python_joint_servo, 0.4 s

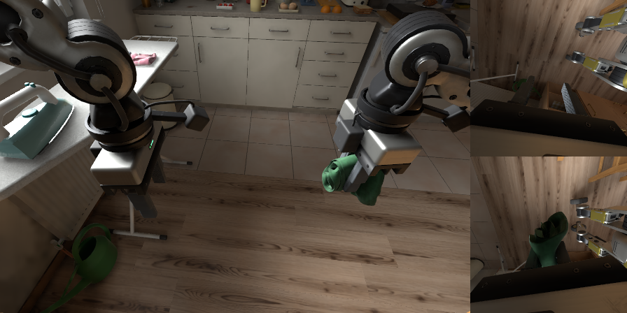R joints 77 52 -68 123 -90 105 -25, 359 -190 1052, 0 0 -100, -100 -8 0, 22. L joints 148 18 -147 127 -49 43 152, 328 129 1053, 0 0 -100, -100 0 0, 55. Torso joints 475. Base. Head 0 46. Camera 119 0 1350, 70 0 -72, 0 -100 0
right.servo_j([1.336, 0.903, -1.182, 2.149, -1.578, 1.824, -0.435])
right.gripper.move(0.022)
left.servo_j([2.577, 0.319, -2.559, 2.223, -0.848, 0.757, 2.649])
left.gripper.move(0.055)
torso.move(0.475)
base.move(0.000, 0.000, 0.000)
head.move(-0.001, 0.799)

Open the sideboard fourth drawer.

right.servo_j([1.336, 0.901, -1.183, 2.144, -1.579, 1.824, -0.437])
right.gripper.move(0.021)
left.servo_j([2.573, 0.319, -2.559, 2.219, -0.848, 0.759, 2.646])
base.move(-0.051, 0.000, 0.000)
